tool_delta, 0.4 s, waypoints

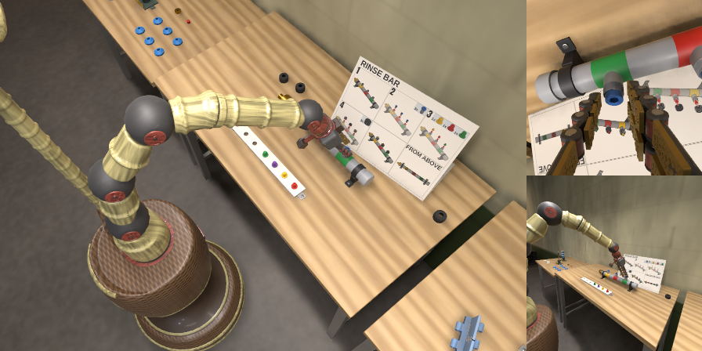R 185 1089 698, 46 87 16, -33 0 94, 31. Base. Camera 1208, -6 87 49, 100 7 0

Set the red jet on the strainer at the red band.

R535495453500500501497 B500500500
